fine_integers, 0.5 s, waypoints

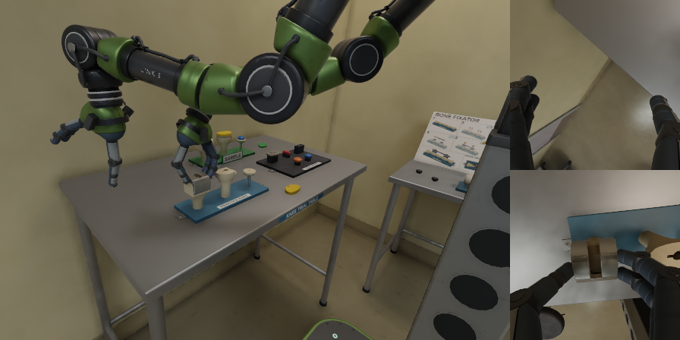R 465 276 958, 0 -2 -100, 0 -100 2, 45, tips 0 -31 145, 12 31 147, -12 31 147. L 572 488 1018, 49 27 -83, -73 -40 -56, 126, tips 0 75 145, 12 -74 147, -12 -74 147. Base. Camera -66 633 1240, 62 -68 -38, -72 -69 6
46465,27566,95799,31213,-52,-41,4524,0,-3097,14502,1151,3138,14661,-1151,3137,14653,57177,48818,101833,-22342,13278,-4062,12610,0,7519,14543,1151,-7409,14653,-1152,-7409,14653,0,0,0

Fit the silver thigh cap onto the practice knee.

46457,27620,95680,31214,-41,-32,3065,0,-951,13874,1152,1262,14172,-1151,1263,14164,57136,48793,101870,-22335,13278,-4055,12610,0,7519,14542,1151,-7410,14652,-1152,-7410,14652,-1,-2,1
